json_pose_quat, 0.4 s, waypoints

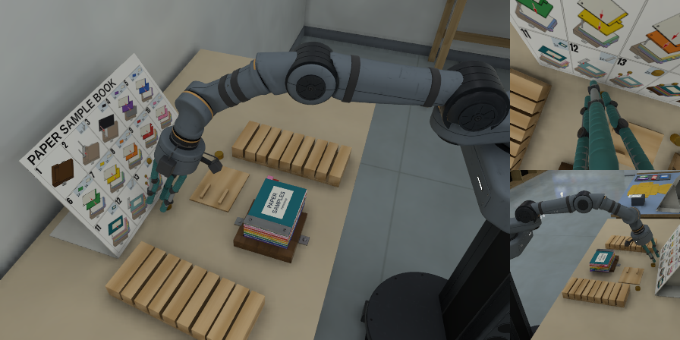R 834 78 46, 39 13 -91, 70 -69 20, 28. Base. Camera 514 709 832, 9 -69 -72, -99 -13 0
{"arm": {"position": [0.834, 0.078, 0.046], "rotation": [0.021, 0.895, 0.393, 0.209], "gripper": 0.028}, "base": [0.000, 0.000, 0.000]}

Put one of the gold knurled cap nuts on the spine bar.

{"arm": {"position": [0.835, 0.079, 0.036]}}
